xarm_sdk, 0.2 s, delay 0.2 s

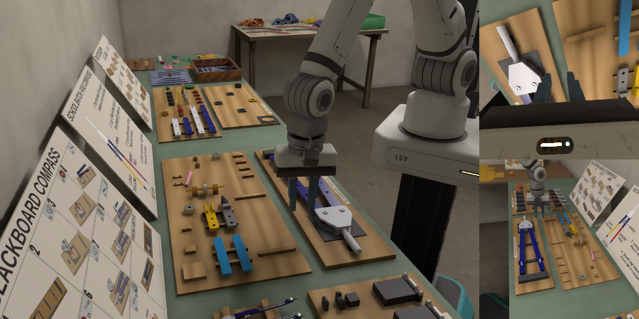R 510 -151 74, 0 0 -100, 59 -81 0, 26. Base. Camera 1147 132 511, -74 -50 -44, -55 83 -1
arm.set_servo_cartesian([510.0, -150.8, 74.5, 180.0, 0.0, 35.9])
arm.set_gripper_position(201)
base.move(0.0, 0.0, 0.0)

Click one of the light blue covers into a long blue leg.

arm.set_servo_cartesian([593.6, -192.7, 71.0, 180.1, 0.0, 42.9])
